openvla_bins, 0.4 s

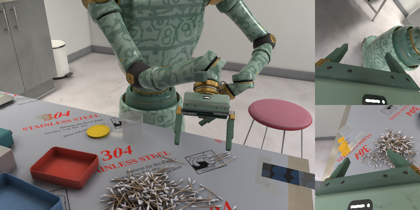R 107 89 656, -14 91 -38, -99 -9 14, 110. L 163 29 1102, -76 56 33, -17 -65 74, 110. Camera 1134, 0 -89 -46

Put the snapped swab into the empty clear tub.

128 147 138 127 129 129 255 128 149 138 126 128 128 255
